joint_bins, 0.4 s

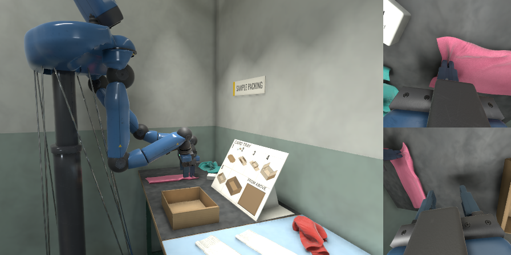R joints 10 -9 123 22 -105 15, 404 -189 114, 19 33 -92, -25 -89 -37, 55. L joints -23 33 52 0 -85 -83, 579 3 15, 0 0 -100, -96 28 0, 2. Torso joints 722. Base. Camera -211 -1197 462, 55 83 -10, 84 -55 -1

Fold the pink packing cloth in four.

128 128 128 128 128 128 149 128 126 135 128 124 128 8 128 128 128 128
